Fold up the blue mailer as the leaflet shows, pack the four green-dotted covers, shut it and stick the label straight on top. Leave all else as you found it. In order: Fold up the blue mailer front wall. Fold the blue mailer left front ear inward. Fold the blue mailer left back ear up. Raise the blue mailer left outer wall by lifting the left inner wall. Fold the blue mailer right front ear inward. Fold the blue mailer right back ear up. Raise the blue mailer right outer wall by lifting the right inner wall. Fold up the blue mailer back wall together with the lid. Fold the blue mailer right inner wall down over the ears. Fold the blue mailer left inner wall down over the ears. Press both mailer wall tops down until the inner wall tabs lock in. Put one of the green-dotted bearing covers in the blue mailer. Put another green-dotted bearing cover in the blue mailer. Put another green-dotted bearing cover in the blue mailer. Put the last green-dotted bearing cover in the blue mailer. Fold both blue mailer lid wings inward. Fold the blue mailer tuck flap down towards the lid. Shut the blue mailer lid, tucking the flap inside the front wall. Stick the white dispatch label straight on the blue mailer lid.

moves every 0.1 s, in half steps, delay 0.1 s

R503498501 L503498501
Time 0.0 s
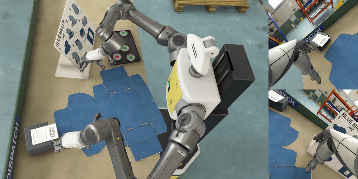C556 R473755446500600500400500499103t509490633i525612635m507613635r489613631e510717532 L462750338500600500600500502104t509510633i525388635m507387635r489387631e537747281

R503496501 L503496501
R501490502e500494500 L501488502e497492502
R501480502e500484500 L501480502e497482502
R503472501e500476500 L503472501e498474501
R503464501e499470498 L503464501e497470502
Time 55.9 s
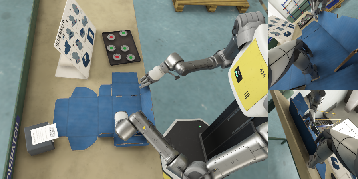C556 R544777438446584492440455434027t515521622i517581623m507547580r489544571e669750481 L517782378499600499515500401021t515477619i518428620m507453578r489456570e588722302

R472498497503496501500
R471482495507488500500e458500523
R466474488511480502500e441494541 Lr500500501
R462470477516474502500e422488553
R461468466517470501500
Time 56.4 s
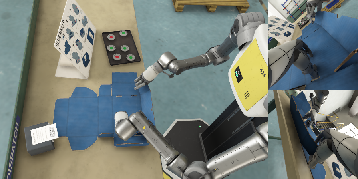C556 R536775435446583492449459425027t515520622i517581623m507547580r489544571e658750486 L517782378499600499515500401021t515477619i518428620m507453579r489456570e588722302

R468470454519468500500
R478476443519468500500
R487484435517468501500
R499494432517470501500
R512504433517470501500
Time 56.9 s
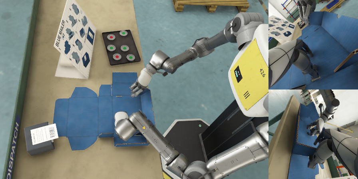C556 R530768421447584491474474407027t515520622i517581623m507547580r489544571e634746495 L517782378500600499515499401021t515478619i518428620m507453579r489456570e588722302

R522512438517470501500t500502500e455494496
R531520444517470501500e466496496
R538524452514472500500e475496497
R540528462512476500500e488498500
R536526474507484500500
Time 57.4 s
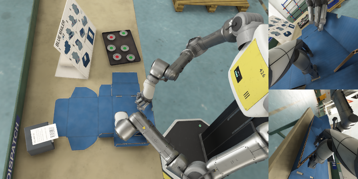C556 R538773406448585491499489401027t515521622i517581623m507547580r489544571e623744494 L517782378499600499515500401021t515477619i518428620m507453579r489456570e588722302

R524518489504492500500
R506504501
R481484515
R464466528
R458456542497504499500
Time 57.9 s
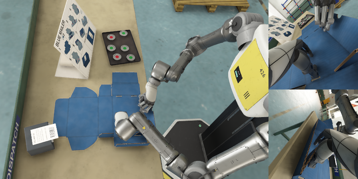C556 R539773405449585491505492400026t515522622i517581623m507547580r489544571e622743495 L517782378499600500515500401021t515477619i518428620m507453579r489456570e588723302

R464450547494506499500t500499500
R474444548494508499500
R480440546494508499500
R484442539494508499500e495480525
R485454531495506496500
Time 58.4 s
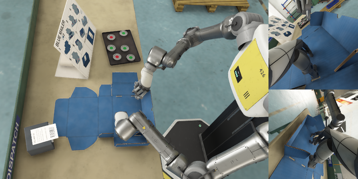C556 R532759418449585490499488401027t515521622i517581623m507547580r489544571e617736505 L517782378499600499515500401021t515477619i518428620m507453579r489456570e588723302

R477476524496504493500
R463496524495504489500
R441520531491502479500
R422536538487500473500
R411542543486502471500e432466494
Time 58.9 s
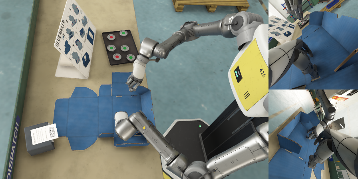C556 R522757425459590486494482402027t515521622i517581623m507547580r489544571e610729510 L517782378499600499515500401021t515477619i518428620m507453579r489456570e588723302

R407544544485502469500e427474478
R405544545487502468500e420474464
R408542542487502468500
R421540537487502473500
R437538528490502478500
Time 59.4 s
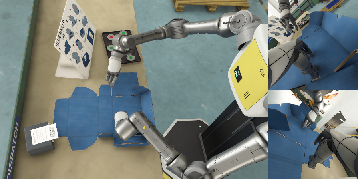C556 R498769436486595473486471405027t515521622i517581623m507547580r489544571e590721503 L517782378499600499515499401021t515478619i518428620m507453579r489456570e588722302

R459538517494500487500
R480540506498500494500
R493540497
R499532491
R502520484
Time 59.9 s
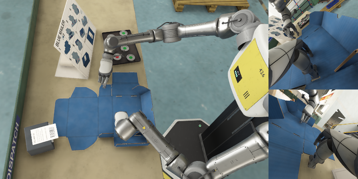C556 R491779438495595469484468407027t515521622i517581623m507547580r489544571e578719491 L517782378499600499515499401021t515478619i518428620m507453579r489456570e588722302

R501508483
R501504483
R500504486
R502504492
hold
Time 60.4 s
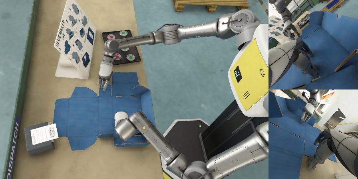C556 R491780435494595470484469406029t514519622i517581623m507547580r489544571e578720489 L517782378499600499515499401021t515478619i518428620m507453579r489456570e588722302

Rt500503500
hold
Rt501504500
R501500494t501504501
R502494492t501505501
R502484489
R502472489t501507499
R502464484t502509499
